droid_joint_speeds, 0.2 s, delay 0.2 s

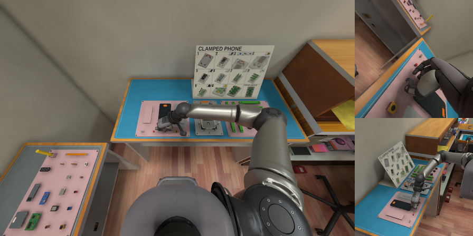R joints 79 35 79 110 -93 -41 -20, 389 69 18, 0 1 -100, 0 100 1, 7, tips 14 25 91, 15 54 92, 5 36 62, -8 34 56. Torso joints 830. Base. Head 0 59. Camera 119 -1 602, 51 0 -86, 0 -100 0

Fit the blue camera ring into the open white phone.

[-0.04, -0.01, -0.04, -0.04, -0.03, 0.05, -0.03, 0.91, 0.000, 0.000, 0.000, 0.000, 0.000, 0.000, 0.000, 0.000, 0.000, 0.000, 0.000, 0.000, 0.000, 0.000, 0.000, 0.00, 0.00, 0.00]
